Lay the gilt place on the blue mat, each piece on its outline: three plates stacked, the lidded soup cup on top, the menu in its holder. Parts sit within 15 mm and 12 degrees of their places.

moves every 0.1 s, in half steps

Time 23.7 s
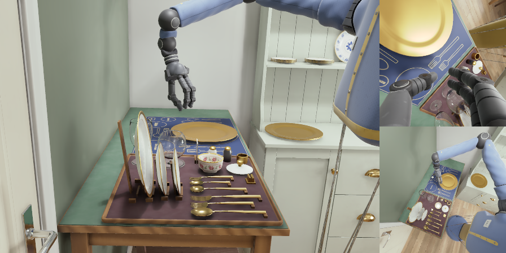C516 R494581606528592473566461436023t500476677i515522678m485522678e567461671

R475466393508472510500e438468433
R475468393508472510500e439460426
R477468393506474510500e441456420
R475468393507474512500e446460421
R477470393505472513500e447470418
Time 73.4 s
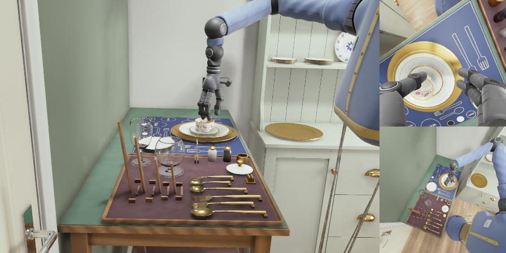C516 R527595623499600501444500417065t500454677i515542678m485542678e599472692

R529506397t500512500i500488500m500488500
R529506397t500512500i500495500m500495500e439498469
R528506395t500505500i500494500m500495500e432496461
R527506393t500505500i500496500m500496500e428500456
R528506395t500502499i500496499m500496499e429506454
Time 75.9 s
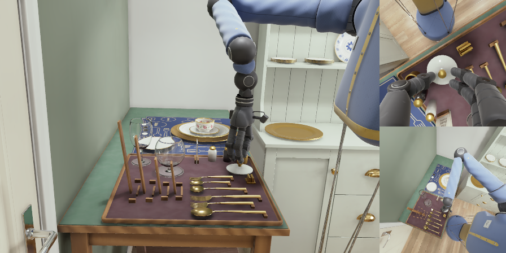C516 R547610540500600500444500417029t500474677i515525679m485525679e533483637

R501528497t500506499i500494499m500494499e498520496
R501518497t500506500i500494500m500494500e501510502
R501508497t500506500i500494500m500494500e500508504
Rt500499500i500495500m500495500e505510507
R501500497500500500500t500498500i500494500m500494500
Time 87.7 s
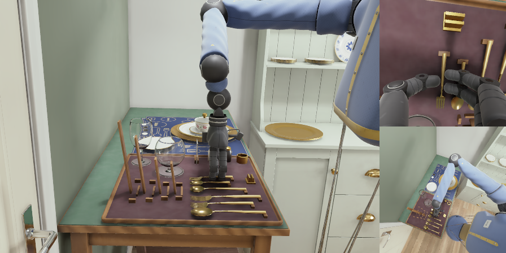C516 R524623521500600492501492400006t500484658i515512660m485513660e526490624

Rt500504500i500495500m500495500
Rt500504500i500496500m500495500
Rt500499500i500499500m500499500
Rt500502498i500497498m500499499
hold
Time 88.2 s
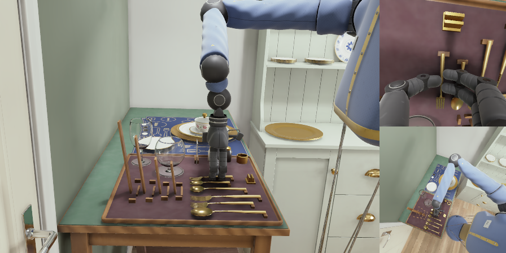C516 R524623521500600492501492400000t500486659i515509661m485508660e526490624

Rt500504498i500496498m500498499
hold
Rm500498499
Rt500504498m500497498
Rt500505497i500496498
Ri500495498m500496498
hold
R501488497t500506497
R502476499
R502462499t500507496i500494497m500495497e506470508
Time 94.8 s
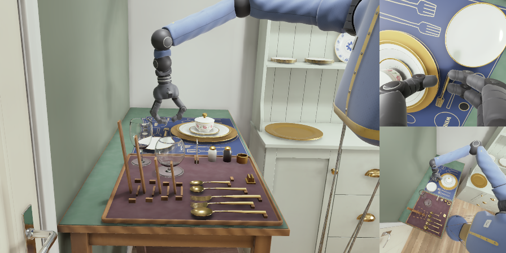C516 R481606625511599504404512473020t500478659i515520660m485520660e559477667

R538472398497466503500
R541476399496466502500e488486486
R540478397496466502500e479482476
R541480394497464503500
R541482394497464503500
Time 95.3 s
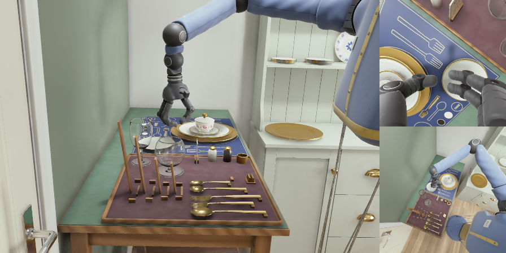C516 R490600597506600505418508443020t500478659i515520660m485521660e556472663

R540482397496464502500
R540482397496464502500e471490467
R540484397496464502500e470486465
R540484397494464502500e471488462
R540484397494464502500
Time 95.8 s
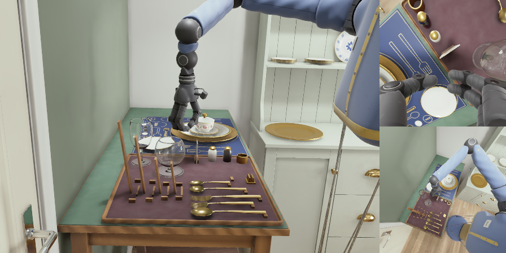C516 R500597569502600503442504419020t500478659i515520660m485521660e547468653

R540482397496464502500
R540482397496466502500
R540484397494464500500e466494449
R538486398494466500500e466494445
R538492398494468500500e465500441
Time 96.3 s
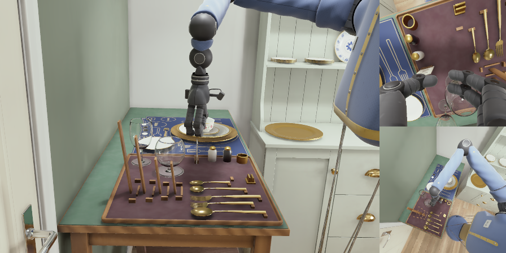C516 R510593541500600500472500404020t500478659i515520660m485521660e537465638

R540502397496466500500
R539508400496468500500
R538526402494470500500
R534544410494472500500e465540436
R529566428496482502500e468552438
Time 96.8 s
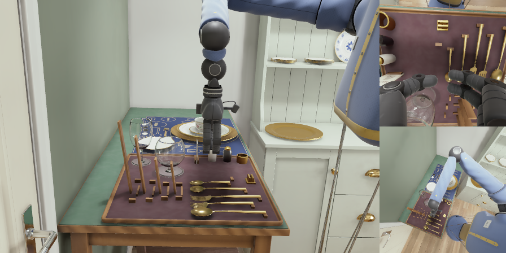C516 R519600516500600496499496400020t500478659i515520660m485521660e526470619

R521582446498492501500e473564451
R514574471
R508554488
R503528497
hold
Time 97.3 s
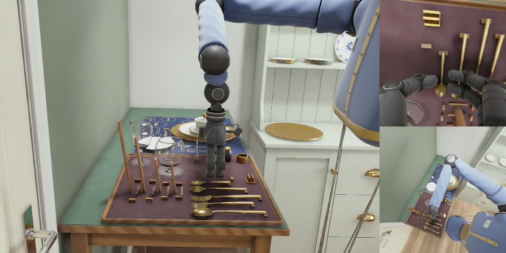C516 R521616510500600496501496400020t500478659i515520660m485521660e521483610

hold
hold
hold
hold
hold
hold
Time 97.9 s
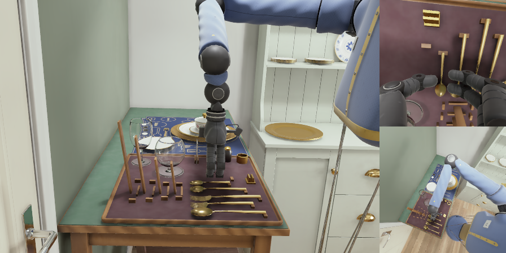C516 R521615510500600496501496400020t500478659i515520660m485521660e521483610

R504514498t500505500i500496500m500496500
R504530498t500506500m500495500
R504532498i500495500
R504526498t500504499i500495500m500495500
R502518499t500503500i500495500m500495500
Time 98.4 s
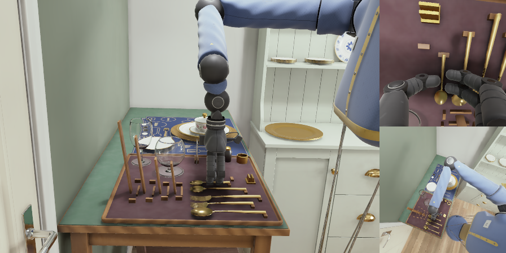C516 R521622510500600496501496400008t500484658i515515660m485515660e521488610

R501508497t500503500i500495500
R501502497t500503500i500495500m500495500
Rt500504500i500495500m500495500
Rt500504500i500495500m500495500
Rt500504500
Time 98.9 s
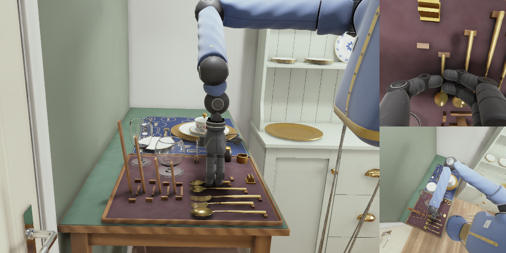C516 R521623510500600496501496400000t500488659i515509660m485508660e521490610

Rt500502498i500498498m500499499
hold
hold
R503488497t500503498i500497499m500497498
R503474497e502478504
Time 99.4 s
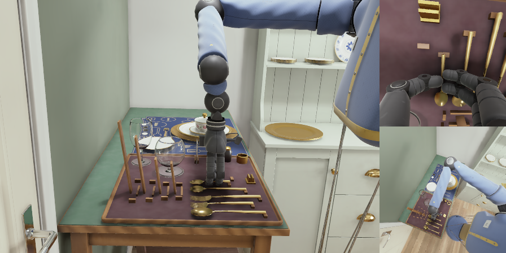C516 R521622510500600495501495400000t500489658i515509659m485508660e521489610

R501460497i500496499
R501454497502500499500t500504498m500496498
R502458499t500505498i500495498
R501468497
R501482497
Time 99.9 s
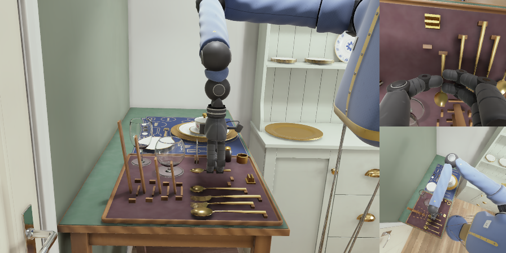C516 R521612510500600496501496400000t500489659i515509660m485508660e521481611

Rt500506496i500494497m500495497
hold
hold
Rt500507495i500493496m500494496
hold
R502486499500498500500
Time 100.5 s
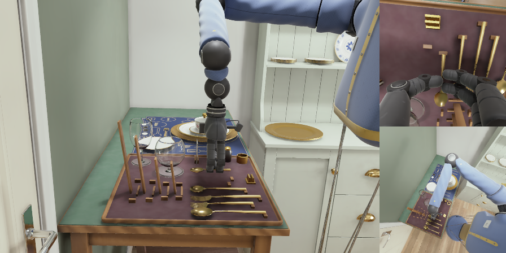C516 R521612510500600496501496400000t500489658i515509660m485508660e521481611

R502466499500492500500t500509495i500492496m500493496
R496440510500484500500e512450519
R490418528500474500500t500510494i500491495m500492495e522430538
R481412549500468500500e533428560
R474426567500468500500i500490494m500491495e541442572
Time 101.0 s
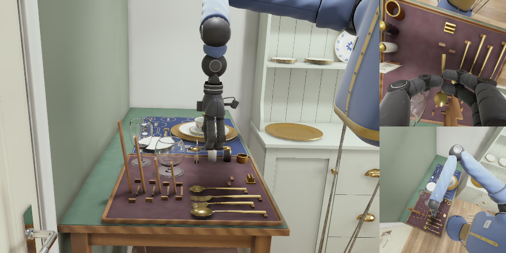C516 R518594519500600496522496403000t500489659i515509660m485508660e526467618

R465444584500466500500e546456580
R462462591499466498500e549468582
R461478594501466497500e546478574
R458488597502464499500e544488570
R458494597501464502500e545492566
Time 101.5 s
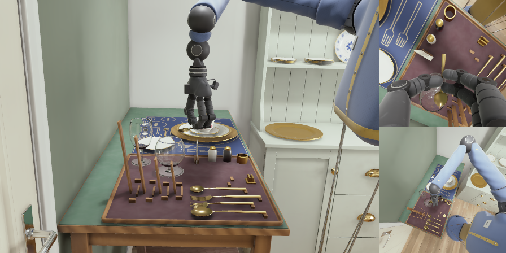C516 R507587545503600496553495415000t500489659i515509660m485507660e539458639

R461500598500464500500e544492560
R459502601502462499500
R459502599501462502500
R459504599501462502500
R461504598503464501500e533492538
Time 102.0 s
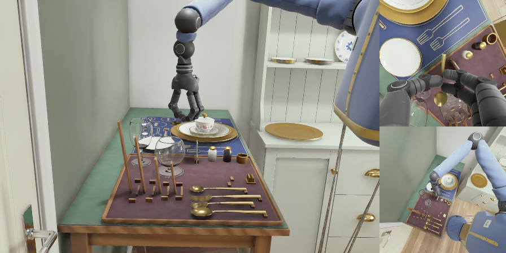C516 R496588573504600496579495438000t500489659i515509660m485507660e551457654

R460502597503464501500e527492528
R460502597500464500500e527494528
R461504598500464500500e524504527
R461502598501464502500e522530532
R461502598501464502500e522532532
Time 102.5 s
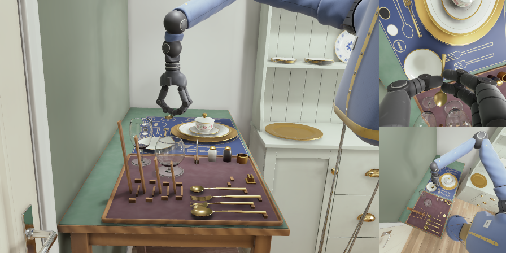C516 R485590601505600497595494468000t500489659i515509660m485507660e559457662

R461504598501466502500e514514518
R459504599503466501500
R457506596503468501500e505520511
R461514594501472502500e504538516
R462524596501476502500e499534509
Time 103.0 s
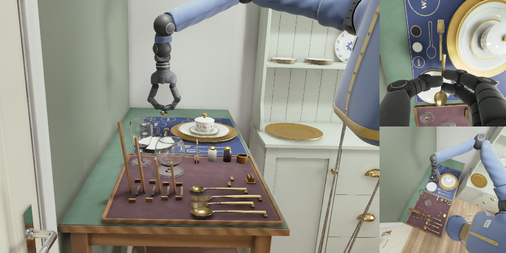C516 R474593629505600499600495497000t500489659i515509660m485507660e562462667

R465536592503484501500e492534501
R465546584e485556500
R469564571e486570502
R476582557t500511493i500489493m500491494e481574495
R486588538e478566489
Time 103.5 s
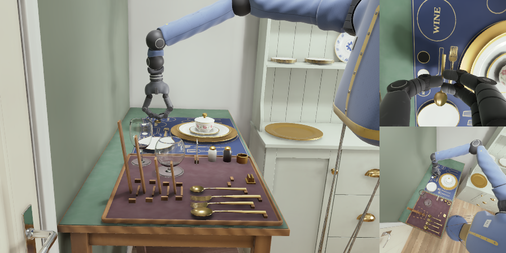C516 R466611650506600500600494502000t500489659i515509660m485507660e559475667

R493580516e480564489
R499562503e490562496
R503540497e495552498
R503520497
hold
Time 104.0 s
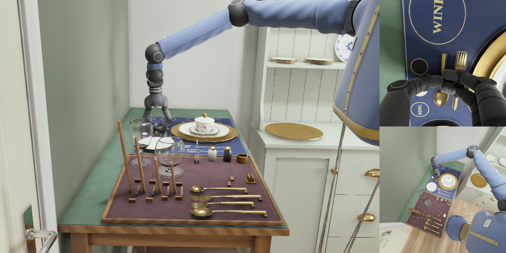C516 R465624652505600500600495502000t500489659i515509660m485507660e557487667

hold
hold
hold
Rt500508496i500491495m500493496
R503496497500502500500t500503499i500497499m500498499
Rt500499500i500501500m500501500
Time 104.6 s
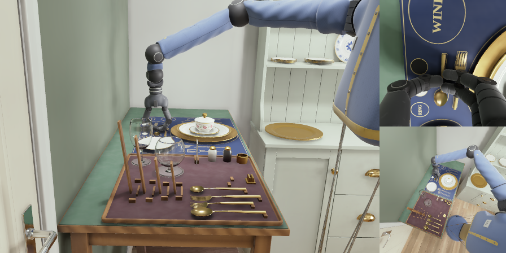C516 R465623652505600500600495501000t500489659i515509661m485508660e557487667

R503492497t500498500i500502500m500502500
R503474497500502500500t500496500i500504500m500504500
R502452495500504500500t500495500i500505500m500505500
R507426484501512502500t500491500i500510500m500511500
R515410468501520502500m500510500
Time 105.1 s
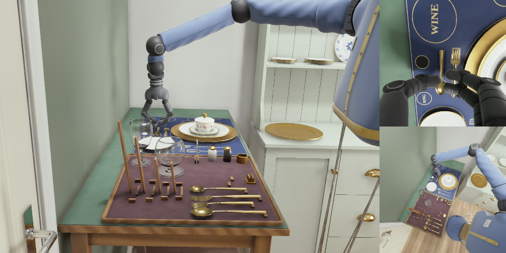C516 R466612650504600500600496494011t500482659i515516660m485515660e560483669

R524410447500522500500
R531426429499524498500
R536444414500526500500
R538462404500526500500e503490501
R541476401499526498500e491478489
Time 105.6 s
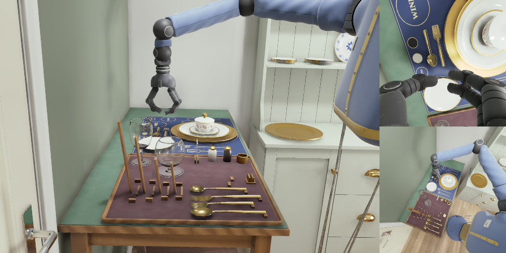C516 R474596629503600499596497471020t500478659i515520660m485521660e565475672

R542486398499526498500e483472481
R544494397499526498500e482490482
R545498395500528500500e484504487
R544502397500528500500
R545504399500528500500
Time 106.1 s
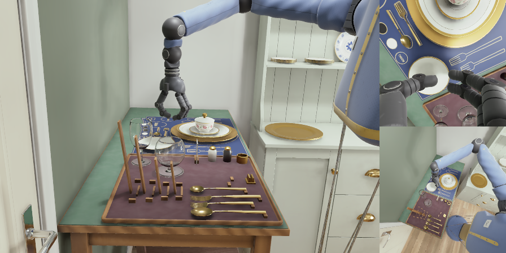C516 R485596601502600499585498448020t500478659i515520660m485521660e561472668

R544504397498528501500
R542502398498528501500e472512475
R542502398499528498500
R543502396500528500500e461492458
R544502397500528500500e457484448
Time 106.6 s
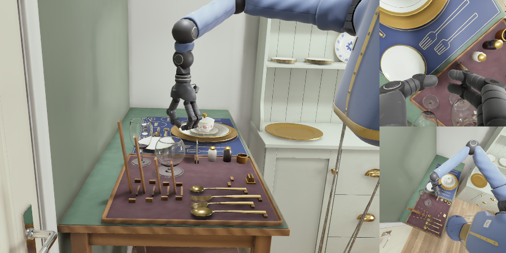C516 R496598574501600499568499427020t500478659i515520660m485521660e552473659

R544500397500528500500e456494447
R545504399500528500500e458512450
R543504400500528500500e457518448
R542502398500528500500e456514440
R542502398500526500500e456514436
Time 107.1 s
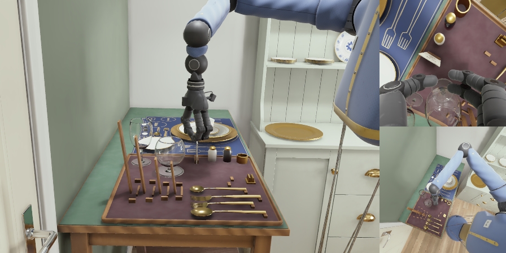C516 R507599546500600499547499412020t500478659i515520660m485521660e539473643

R544504397500526500500e456520436
R544504397500528500500e457520431
R544508397500528500500e456498414
R542510398500526500500e458482403
R541514401500524500500e462500408
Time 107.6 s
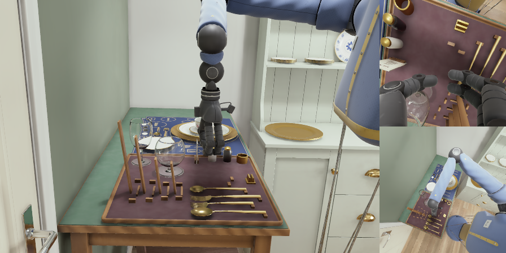C516 R517601519500600500523500403020t500478659i515520660m485521660e525473619

R542522403500524500500e465526410
R541536410500524500500e469544413
R536546418500522500500e473550425
R525548444500518500500
R514544471500512500500
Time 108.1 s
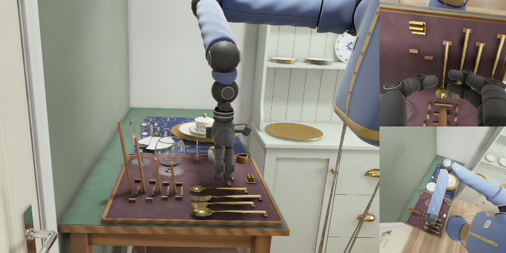C516 R526613499500600501503501400020t500478659i515520660m485521660e517483597

R505526491498506501500
R504506498498502501500
hold
hold
R500498496
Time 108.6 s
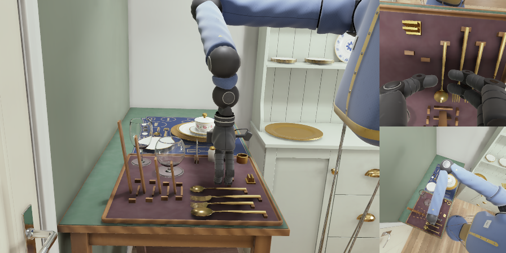C516 R526615498500600500502500400020t500478659i515520660m485521660e517487596

hold
hold
hold
hold
R504514498t500506500i500495500m500495500
R503530497500502500500
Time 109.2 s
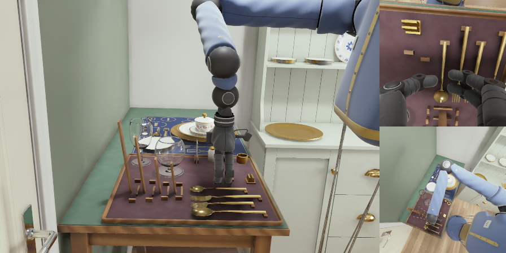C516 R526616498500600500502500400018t500479659i515520660m485520660e517488596

R503534497t500506500i500494500m500495500
R503528497t500504500i500494500m500495500
R503518497t500503500i500494500m500495500
R501508497t500503500i500494500m500495500
Rt500504500i500494500m500495500
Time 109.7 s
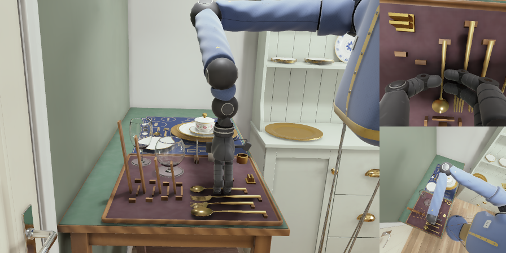C516 R526623498500600500501500400003t500486659i515511661m485512660e516493595

Rt500504500m500495500
Rt500501498i500498498m500499499
Rt500501497i500497497m500499498
Rt500504497i500495497m500497498
hold
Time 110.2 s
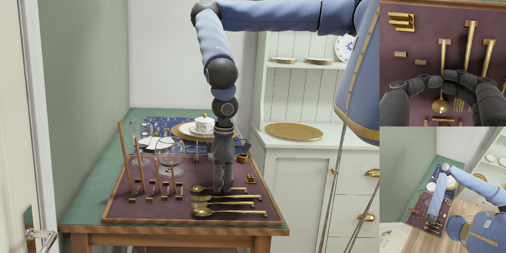C516 R526623498500600500501500400000t500488658i515509660m485509659e516493595

Ri500496499
hold
hold
R504490498t500504498m500497498
R504476498
R501462497t500505497i500495498m500496498
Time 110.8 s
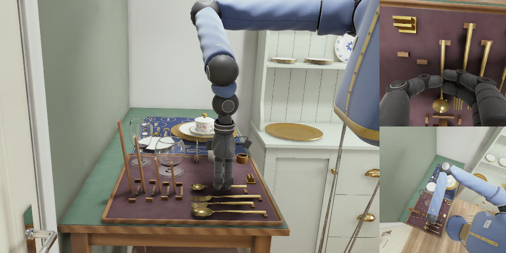C516 R526620498500600500501500400000t500488659i515508660m485508660e517492596

R501452497e502460504
R503456497e502462504
R501468497t500507497i500494498m500495497e502478506
R501484497
Rt500508496i500494497m500494496
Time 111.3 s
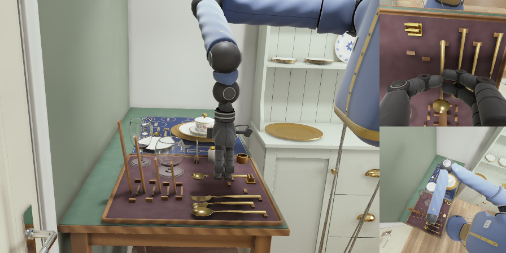C516 R526612498500600500501500400000t500488659i515508661m485508660e517484596

hold
Rt500508495i500493496m500493496
hold
Rt500509494i500492496m500492495
R502494499
R501476502t500510493i500492495m500491494
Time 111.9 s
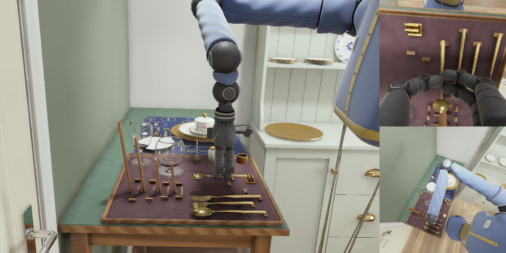C516 R526612498500600500501500400000t500488659i515508661m485508660e517484596

R502456510
R502436532
R500428558t500511493i500491495m500490494e525438570
R499438582e535410574
R499454598e543420588
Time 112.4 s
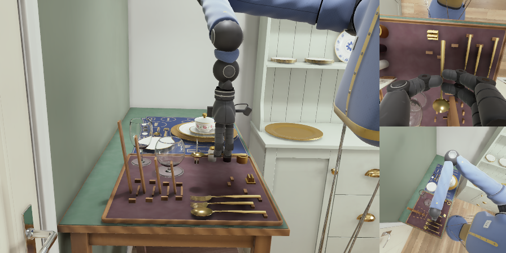C516 R526597511500600500501500400000t500488659i515508661m485508660e522469609

R499470602e547456598
R500480604e551482607
R499488607502502499500e554494610
R499492607e558494604
R499496607e562498604
